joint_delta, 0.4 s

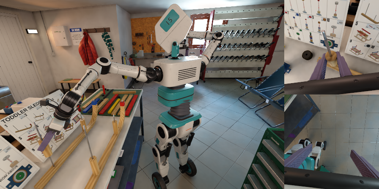R joints -2 131 33 110 -41 97 -143, 320 -300 366, 0 0 -100, 0 -100 0, 128. L joints 147 66 63 74 -76 -55 -78, -88 891 171, 8 64 -77, 99 -13 0, 31. Torso joints 387. Base. Camera -707 680 602, 82 -41 -40, -46 -89 -4

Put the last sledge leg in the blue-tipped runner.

L501547569494541560431490 B500500500
